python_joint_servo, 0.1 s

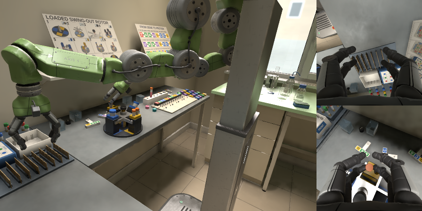R joints -39 -19 74 39 10 -63 119, 541 139 153, 56 32 -77, 49 -87 -1, 13, tips 19 -15 147, 18 15 146, -18 16 147, -18 -16 147. L joints 57 1 74 26 44 -126 -121, 342 603 185, -1 0 -100, 31 95 0, 63, tips 18 39 146, 18 -40 146, -18 -40 147, -18 39 146. Torso joints 808. Base. Camera -255 838 527, 52 -78 -35, -82 -58 7
right.servo_j([-0.675, -0.336, 1.286, 0.673, 0.170, -1.097, 2.077])
right.gripper.move(0.013)
right.move_thumb(0.019, -0.015, 0.147)
right.move_index(0.018, 0.015, 0.146)
right.move_middle(-0.018, 0.016, 0.147)
right.move_ring(-0.018, -0.016, 0.147)
left.servo_j([0.995, 0.018, 1.284, 0.458, 0.769, -2.197, -2.113])
left.gripper.move(0.063)
left.move_thumb(0.018, 0.039, 0.146)
left.move_index(0.018, -0.040, 0.146)
left.move_middle(-0.018, -0.040, 0.147)
left.move_ring(-0.018, 0.039, 0.146)
torso.move(0.808)
base.move(0.000, 0.000, 0.000)

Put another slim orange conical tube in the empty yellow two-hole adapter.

right.gripper.move(0.014)
right.move_thumb(0.019, -0.015, 0.146)
right.move_middle(-0.018, -0.002, 0.140)
right.move_ring(-0.018, 0.005, 0.138)
left.move_middle(-0.018, -0.039, 0.147)
left.move_ring(-0.018, 0.040, 0.146)
